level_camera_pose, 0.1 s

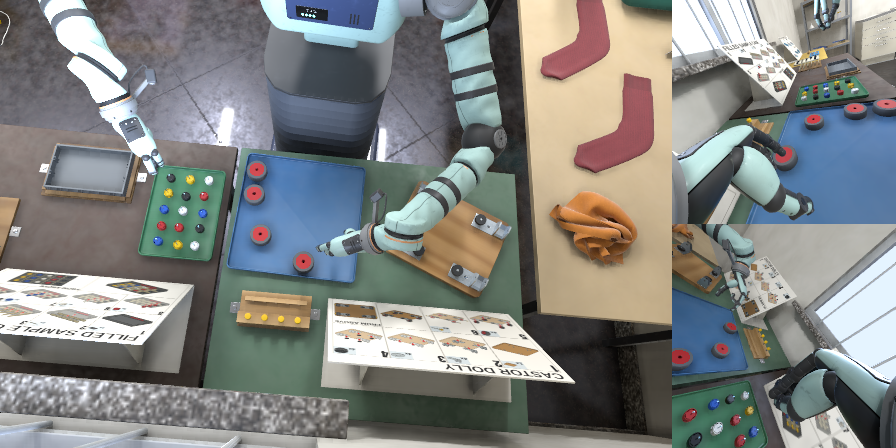R -304 853 410, 7 99 -15, 46 -17 -87, 0, tips 9 36 102, 19 38 104, 3 43 106. L 53 985 300, -22 90 37, 86 -1 51, 39, tips 12 -4 105, 13 -75 106, 6 -36 63. Base. Camera 1065, 6 94 32, 100 -6 0
R424713352507599485546483413000t500500500i500500500m500500500 L513746325478590537586499551039t500500500i500500500m500500500 B500500500

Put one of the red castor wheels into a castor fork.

Ri500499500m500498499 L501746327468587539578500563039
